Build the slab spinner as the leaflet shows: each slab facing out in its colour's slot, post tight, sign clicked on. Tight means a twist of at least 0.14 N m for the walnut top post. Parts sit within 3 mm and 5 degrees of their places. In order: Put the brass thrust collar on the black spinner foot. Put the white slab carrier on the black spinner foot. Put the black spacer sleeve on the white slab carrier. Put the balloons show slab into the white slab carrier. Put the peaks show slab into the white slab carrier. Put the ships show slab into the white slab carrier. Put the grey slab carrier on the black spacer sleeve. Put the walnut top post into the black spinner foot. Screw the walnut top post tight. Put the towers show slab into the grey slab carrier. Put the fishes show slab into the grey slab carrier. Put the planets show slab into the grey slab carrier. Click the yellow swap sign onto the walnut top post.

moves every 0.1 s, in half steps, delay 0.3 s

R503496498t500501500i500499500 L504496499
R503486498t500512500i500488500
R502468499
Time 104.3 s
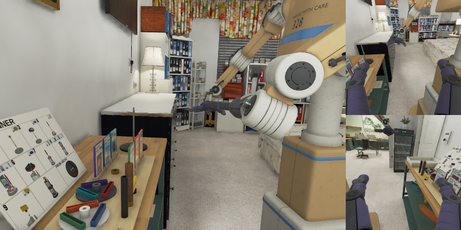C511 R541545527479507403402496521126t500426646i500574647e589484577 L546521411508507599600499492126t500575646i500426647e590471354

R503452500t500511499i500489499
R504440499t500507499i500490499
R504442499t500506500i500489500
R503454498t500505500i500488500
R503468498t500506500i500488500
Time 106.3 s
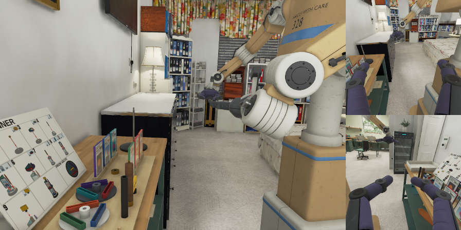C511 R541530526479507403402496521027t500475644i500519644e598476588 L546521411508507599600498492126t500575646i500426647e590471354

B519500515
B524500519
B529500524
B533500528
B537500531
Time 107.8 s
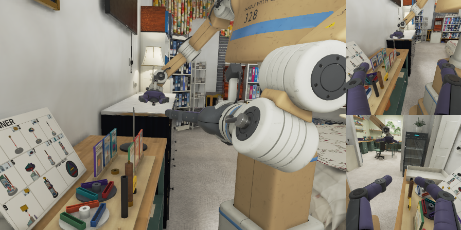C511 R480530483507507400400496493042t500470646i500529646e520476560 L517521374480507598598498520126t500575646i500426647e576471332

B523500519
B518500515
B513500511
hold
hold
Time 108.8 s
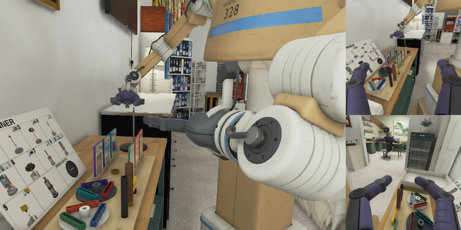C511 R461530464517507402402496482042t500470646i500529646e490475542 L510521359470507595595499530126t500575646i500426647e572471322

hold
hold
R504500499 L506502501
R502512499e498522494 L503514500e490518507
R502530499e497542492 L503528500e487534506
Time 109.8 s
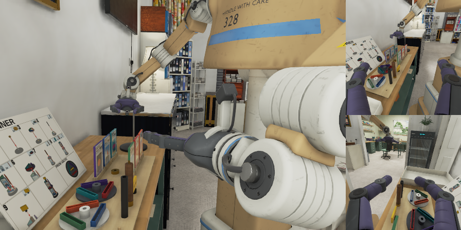C511 R461538463517507402402496483042t500470646i500529646e490483541 L509530359470507595595498530126t500575646i500426647e570477323

R504536499e497546492 L504538499e495542503
R503536498e495544493 L504536499e495542503
R503534498e497542495 L503534500e497538502
R504526499e500542500 L503526500e499534496
R503508500e500526500 L504510499e501516494
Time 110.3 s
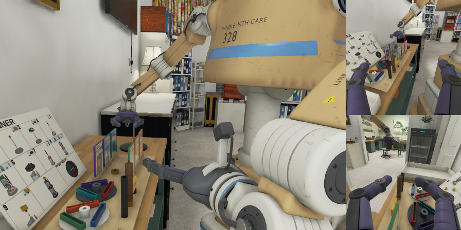C511 R461550464517507402402496483042t500470646i500529646e489496539 L509541359470507595595498530126t500575646i500426647e568489325

hold
hold
hold
hold
R501498502502490513500
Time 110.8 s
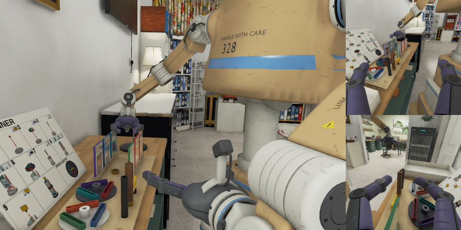C511 R461554464517507402402496483042t500470646i500529646e490504539 L509546359470507595595498530126t500575646i500426647e569496324

R496498505505480528500
R490498507508474539500 L503496500
R491498509507468544500
R493496510506462550500
R491496511507458554500
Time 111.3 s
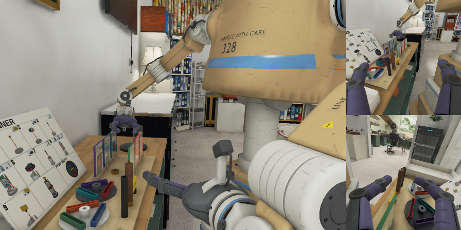C511 R460555464525512404405483473042t500470646i500529646e485501537 L509546359470507595595498530126t500575646i500426647e569496324

R489498513506454557500
R489498513505450558500
R491498511503448557500
R491498509502446558500
R493498507501444556500
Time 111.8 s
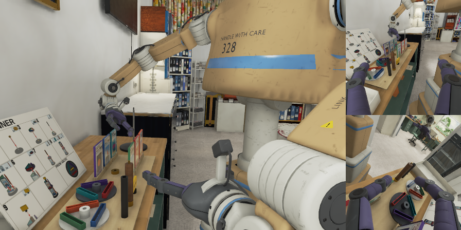C511 R457556468547534419440446442042t500470646i500529646e470487529 L509546359470507595595498530126t500575646i500426647e569496324

R494498509500442552500
R493498507500440552500
R495498506500438552500e485462459
R496498508499438547500e489476464
R496498508500438544500e493482473
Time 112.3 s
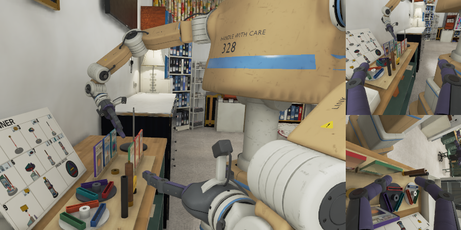C511 R453557472557562446508430429042t500470646i500529646e461472519 L509546359470507595595498530126t500575646i500426647e569496324

R497498507501434546500e492484486
R500498507501434543500
R499498508503434539500e495480489
R496498508506434540500
R496498508508432539500e497490492
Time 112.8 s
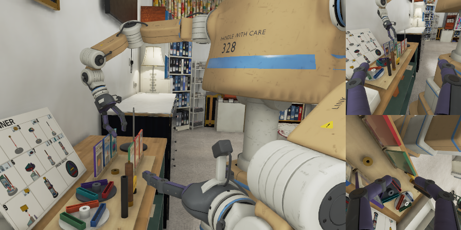C511 R451558475546585476573448455042t500470646i500529646e459464514 L509546359470507595595498530126t500575646i500426647e569496324

R497498507508432536500e497490490
R499500508510432535500
R497500510512434534500
R499500508514438530500
R497500507516444526500
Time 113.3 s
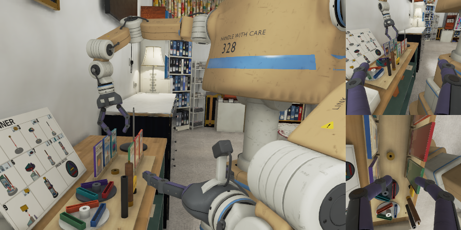C511 R448558478519598503598481510042t500470646i500529646e459460514 L509546359470507595595498530126t500575646i500426647e569496324

R499504508516450523500
R500508507514454520500
R501516504508474511500
R502524503503492505500e499526491
R502528503
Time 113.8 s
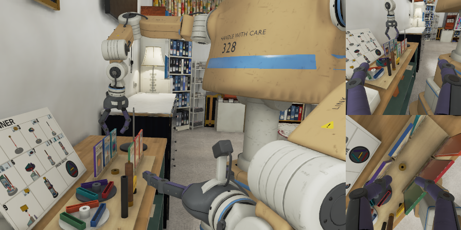C511 R446560480488598518581499559042t500470646i500529646e458457509 L509546359470507595595498530126t500575646i500426647e569496324

R501526502
R503514500
hold
hold
hold
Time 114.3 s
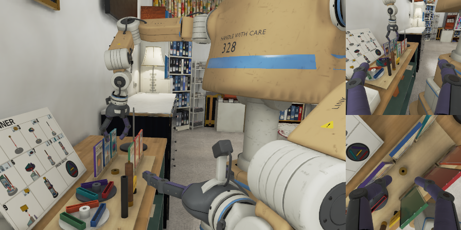C511 R446567481483597520576499565042t500470646i500529646e457462506 L509546359470507595595498530126t500575646i500426647e569496324

hold
hold
hold
R500498500
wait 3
R503518505e501522502
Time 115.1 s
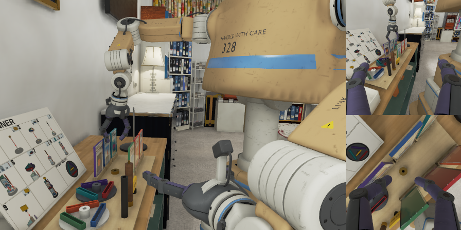C511 R445567481483597520576500565042t500470646i500529646e457463506 L509546359470507595595498530126t500575646i500426647e569496324

R505542507e503542500
R503556505
R501560502498500501500
R503564500
R503560500
R503552500e509544491
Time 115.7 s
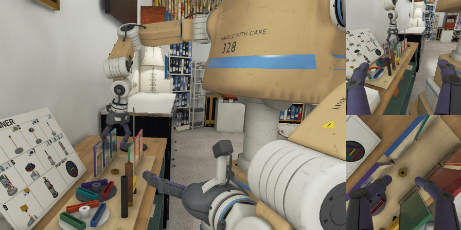C511 R446575481484597520576499565042t500470646i500529646e458470506 L509546359470507595595498530126t500575646i500426647e569496324

R503538500e509538496
R504520502
R503504500
hold
hold
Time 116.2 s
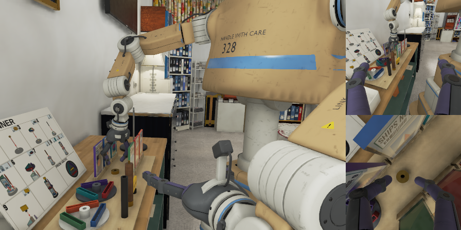C511 R446590482484597520576500565042t500470646i500529646e460481503 L509546359470507595595498530126t500575646i500426647e569496324

R502516499
R502534499
R503538500
R503532500500500500500
R503518500
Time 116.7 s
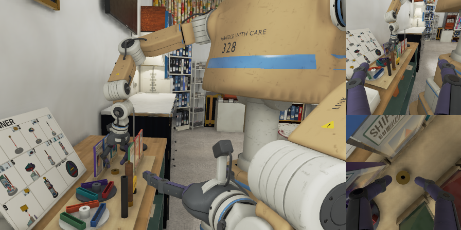C511 R446594481483597520576500565042t500470646i500529646e460483502 L509546359470507595595498530126t500575646i500426647e569496324

hold
hold
Ri500500501
R503504500t500504501i500496501
hold
Rt500505500
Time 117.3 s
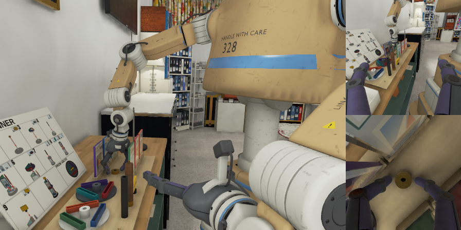C511 R445599481483597520576500565042t500470646i500529646e462487500 L509546359470507595595498530126t500575646i500426647e569496324

Rt500506500i500495500
hold
Rt500506500i500495500
Rt500506500i500500499
Rt500507499i500501500
Rt500507499i500501500
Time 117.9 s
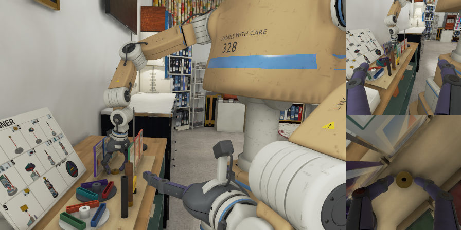C511 R445599481483597520576500565037t500474647i500528647e462487500 L509546358470507595595498530126t500575646i500426647e569496324

Rt500507499
hold
Rt500505500
Rt500505500
Rt500505500
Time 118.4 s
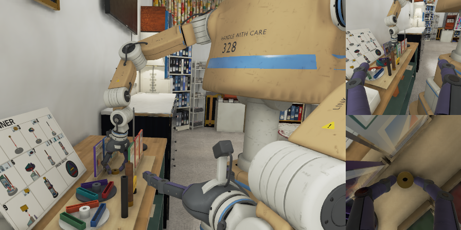C511 R445599481482597519576501565031t500480646i500527646e462487500 L509546358470507595595498530126t500575646i500426647e569496324

Rt500506499
Rt500507499
Rt500504499
Rt500504498i500494499
Rt500508497i500488497
Rt500512495i500483495
R506500505
R506482505i500485496
R503456505
R501426502t500507498i500490498
R502406499t500506498i500492498
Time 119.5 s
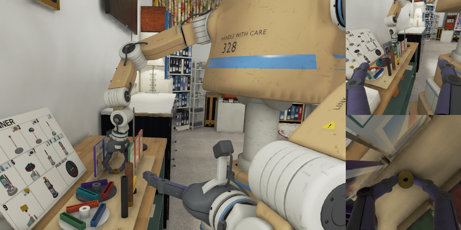C511 R445599481483597519576501565026t500483645i500526646e462487500 L509546358470507595595498530126t500575646i500426647e569496324

R502394499t500507498i500490498
R503384505t500509497i500488497
R505392524502496499500i500486496
R508404549502488499500t500510496i500484495e510440562
R514438581502482499500
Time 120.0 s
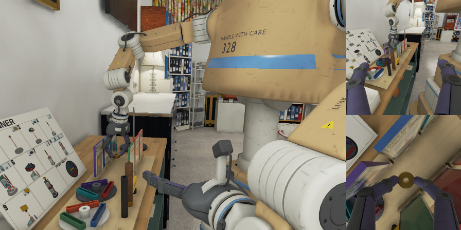C511 R446580481483597519576501565026t500483646i500526646e459475507 L509546359470507595595498530126t500575646i500426647e569496324

R518470605502478499500
R518484615502478499500
R517484618502482499500
R514480613
R512476614
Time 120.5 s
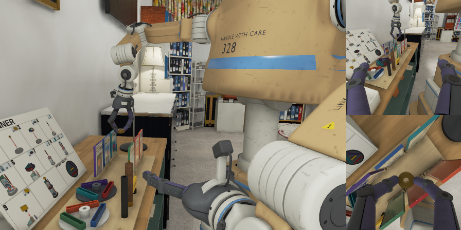C511 R448560497481597517568501574025t500484646i500526646e465463529 L509546359470507595595498530126t500575646i500426647e569496323

R511474612501502502500
R509470609501506502500
R505462607500510500500e575490540
R495452599500514500500e551476523
R483440590503522500500e524468510 Le496502505
